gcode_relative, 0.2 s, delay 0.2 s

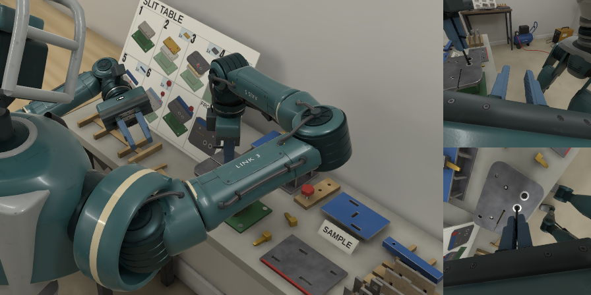R 464 -133 160, 1 0 -100, -89 -46 0, 4. L 410 54 166, -54 -81 -23, -78 58 -23, 26. Base. Camera -498 -694 1070, 67 40 -62, 52 -86 0

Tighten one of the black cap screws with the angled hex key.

T1 G91 G1 X0.7 Y0.4 Z-0.1 A0.1 B-0.2 C-8.8 S0.2
